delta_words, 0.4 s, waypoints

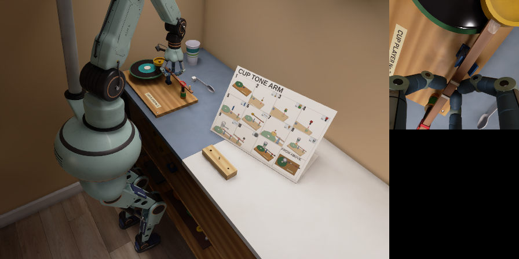R -87 807 1248, -7 100 -5, 84 9 54, 14, tips 0 -20 133, 10 8 130, -8 8 131. Base. Camera 1716, 2 69 73, 100 -3 0

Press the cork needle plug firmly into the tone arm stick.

R up 1 open 12t500499500i507503502m490503501
